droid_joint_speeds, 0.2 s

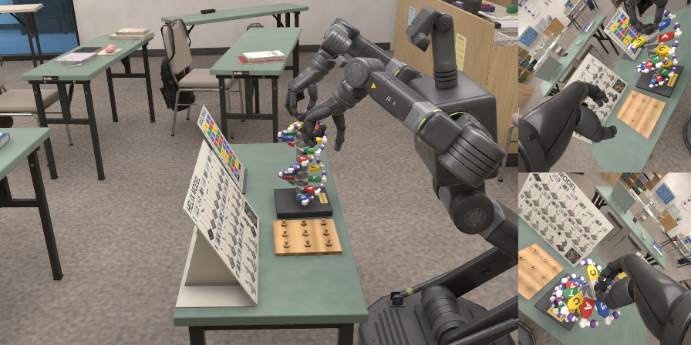R joints 134 29 -91 111 88 -82 72, 461 -30 304, 0 0 -100, 98 21 0, 16, tips 16 30 124, 24 61 125, 6 61 125, -10 43 56, -22 42 51. L joints 143 70 -97 119 107 -76 24, 419 240 315, -2 -3 -100, -87 50 0, 50, tips 15 -14 125, 24 -80 125, 6 -79 125, -10 -40 66, -22 -39 60. Torso joints 175. Base. Camera 553 1537 821, 2 -91 -41, -100 -1 -3

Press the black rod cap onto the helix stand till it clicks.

[-0.01, 0.01, -0.04, 0.03, -0.02, 0.03, 0.02, 1.00, 0.002, 0.015, -0.010, 0.000, -0.005, 0.000, -0.001, -0.006, 0.000, 0.000, 0.000, 0.000, 0.000, 0.000, 0.000, 0.00, 0.00, 0.00, -0.01, 0.00, 0.00, -0.01, 0.48, 0.000, 0.000, 0.000, 0.000, 0.000, 0.000, 0.000, 0.000, 0.000, 0.000, 0.000, 0.000, 0.000, 0.000, 0.000, 0.000, 0.000, 0.000, 0.00]
